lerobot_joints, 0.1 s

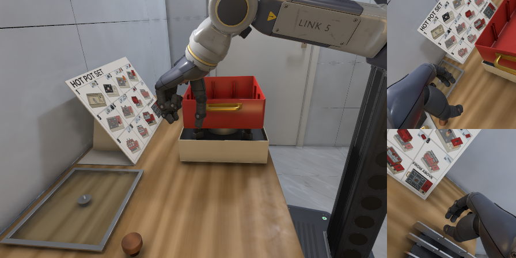R joints 33 78 -113 66 63 -31 40, 634 -165 132, 0 1 -100, 97 26 0, 11, tips 15 34 125, 23 60 125, 6 60 125, -10 40 66, -21 39 59. L joints 104 50 -83 102 67 -69 -25, 403 412 208, 0 0 -100, -97 26 0, 50, tips 15 -14 125, 24 -79 126, 6 -79 125, -10 -40 66, -21 -39 59. Torso joints 707. Base. Camera 231 829 399, 31 -85 -43, -95 -32 -5
{"right_j1.pos": 32.5, "right_j2.pos": 77.9, "right_j3.pos": -113.2, "right_j4.pos": 66.1, "right_j5.pos": 62.6, "right_j6.pos": -31.4, "right_j7.pos": 39.5, "right_grip.pos": 12, "right_thumb_x.pos": 15.3, "right_thumb_y.pos": 33.8, "right_thumb_z.pos": 124.7, "right_index_x.pos": 23.5, "right_index_y.pos": 60.4, "right_index_z.pos": 125.2, "right_middle_x.pos": 6.5, "right_middle_y.pos": 60.2, "right_middle_z.pos": 125.4, "right_ring_x.pos": -10.0, "right_ring_y.pos": 40.1, "right_ring_z.pos": 66.0, "right_little_x.pos": -21.0, "right_little_y.pos": 39.1, "right_little_z.pos": 59.2, "left_j1.pos": 104.2, "left_j2.pos": 50.0, "left_j3.pos": -82.7, "left_j4.pos": 102.4, "left_j5.pos": 66.5, "left_j6.pos": -69.4, "left_j7.pos": -25.1, "left_grip.pos": 52, "left_thumb_x.pos": 15.2, "left_thumb_y.pos": -14.2, "left_thumb_z.pos": 124.9, "left_index_x.pos": 23.7, "left_index_y.pos": -78.9, "left_index_z.pos": 125.9, "left_middle_x.pos": 6.3, "left_middle_y.pos": -79.0, "left_middle_z.pos": 125.5, "left_ring_x.pos": -9.9, "left_ring_y.pos": -40.0, "left_ring_z.pos": 66.0, "left_little_x.pos": -21.0, "left_little_y.pos": -39.4, "left_little_z.pos": 59.4, "t1.pos": 707.2, "forward.pos": 0.0, "left.pos": 0.0, "turn_left.pos": 0.0}

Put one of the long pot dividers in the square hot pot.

{"right_j1.pos": 32.3, "right_j2.pos": 77.9, "right_j3.pos": -113.2, "right_j4.pos": 66.1, "right_j5.pos": 62.3, "right_j6.pos": -31.6, "right_j7.pos": 40.0, "right_grip.pos": 12, "right_thumb_x.pos": 15.3, "right_thumb_y.pos": 33.6, "right_thumb_z.pos": 124.7, "right_index_x.pos": 23.7, "right_index_y.pos": 60.3, "right_index_z.pos": 125.8, "right_middle_x.pos": 6.7, "right_middle_y.pos": 60.0, "right_middle_z.pos": 125.9, "right_ring_x.pos": -10.1, "right_ring_y.pos": 40.1, "right_ring_z.pos": 66.2, "right_little_x.pos": -21.5, "right_little_y.pos": 39.4, "right_little_z.pos": 58.8, "left_j1.pos": 104.4, "left_j2.pos": 50.0, "left_j3.pos": -82.6, "left_j4.pos": 102.1, "left_j5.pos": 66.9, "left_j6.pos": -69.3, "left_j7.pos": -25.6, "left_grip.pos": 52, "left_thumb_x.pos": 15.3, "left_thumb_y.pos": -14.0, "left_thumb_z.pos": 124.9, "left_index_x.pos": 23.6, "left_index_y.pos": -79.0, "left_index_z.pos": 125.9, "left_middle_x.pos": 6.3, "left_middle_y.pos": -79.0, "left_middle_z.pos": 125.5, "left_ring_x.pos": -10.0, "left_ring_y.pos": -40.1, "left_ring_z.pos": 65.3, "left_little_x.pos": -20.7, "left_little_y.pos": -39.5, "left_little_z.pos": 59.5, "t1.pos": 707.2, "forward.pos": 6.9, "left.pos": -30.8, "turn_left.pos": -2.0}
